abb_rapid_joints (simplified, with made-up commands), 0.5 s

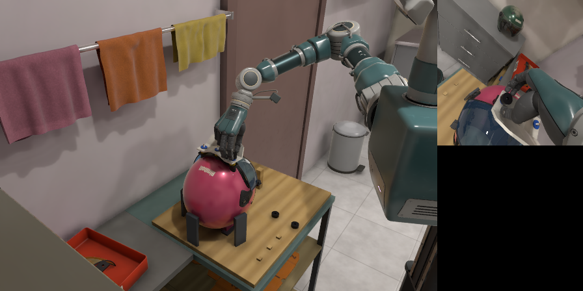R joints -35 104 20 112 126 -45 -55, 434 -272 1087, 1 0 -100, 41 91 0, 31, tips 15 24 124, 24 70 125, 7 70 125, -10 40 66, -22 39 60. Torso joints 822. Base. Camera 329 646 1639, 14 -86 -50, -99 -16 0
MoveAbsJ [-34.6,103.9,19.7,112.5,126.0,-44.9,-55.3], v10, fine, tool0;
g_MoveTo 31.3;
Set_thumb [14.8,23.7,124.5];
Set_index [23.7,69.8,125.3];
Set_middle [6.7,70.3,125.4];
Set_ring [-9.8,40.2,66.2];
Set_little [-21.6,39.2,59.7];
Set_torso [822.4];
Set_base [0.0,0.0,0.0];

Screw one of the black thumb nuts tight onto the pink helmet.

MoveAbsJ [-58.2,122.3,38.2,93.5,142.9,-77.9,-115.2], v200, fine, tool0;
g_MoveTo 31.5;
Set_thumb [14.9,23.5,124.5];
Set_ring [-9.8,40.4,66.2];
Set_little [-21.2,39.3,59.1];
Set_base [0.1,0.0,0.0];
